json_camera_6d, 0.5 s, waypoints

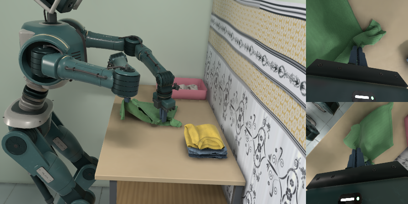R -114 -14 1464, 13 74 66, 44 -64 63, 2. L 46 76 1491, -2 83 55, 56 47 -68, 4. Base. Camera 646, 6 -93 -37
{"right": {"position": [-0.114, -0.014, 1.464], "rotation": [-0.888, -0.207, 0.411, 0.441, -0.637, 0.632], "gripper": 0.002}, "left": {"position": [0.046, 0.076, 1.491], "rotation": [0.828, -0.294, 0.478, 0.561, 0.467, -0.684], "gripper": 0.004}, "base": [0.000, 0.000, 0.000]}

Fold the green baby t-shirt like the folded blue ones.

{"right": {"position": [-0.110, 0.003, 1.461], "rotation": [-0.888, -0.205, 0.411, 0.440, -0.637, 0.632], "gripper": 0.000}, "left": {"position": [0.057, 0.079, 1.481], "rotation": [0.832, -0.272, 0.483, 0.554, 0.447, -0.702], "gripper": 0.006}, "base": [0.000, 0.000, 0.000]}
